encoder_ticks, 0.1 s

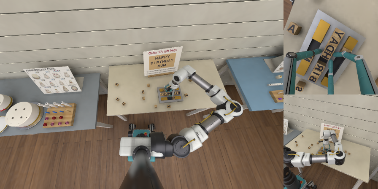R joints 101 63 -96 106 -87 89 -142, 485 -264 31, -1 2 -100, 100 9 -1, 33, tips 0 -38 200, 13 8 200, -13 8 200. Torso joints 284. Base. Camera 113 -8 923, 36 1 -93, 1 -100 -1
3202,2768,955,3259,1063,3056,432,33,0,-38,200,13,8,200,-13,8,200,284,0,0,2048

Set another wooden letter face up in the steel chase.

3218,2765,966,3258,1079,3079,440,33,0,-38,200,13,8,200,-13,8,200,284,0,0,2048
